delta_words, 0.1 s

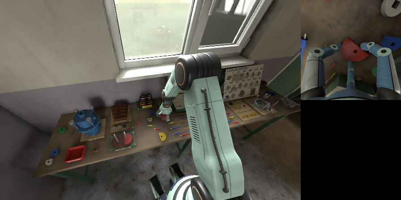R 114 692 476, 0 100 1, -30 -1 95, 55, tips 0 -35 147, 31 18 147, -31 18 147. Base. Head -26 46. Camera 1427, 0 72 70, 100 0 0

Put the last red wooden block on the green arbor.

R down 1 tipaway 0 close 18t500512496i486492495m514492495 B500500500
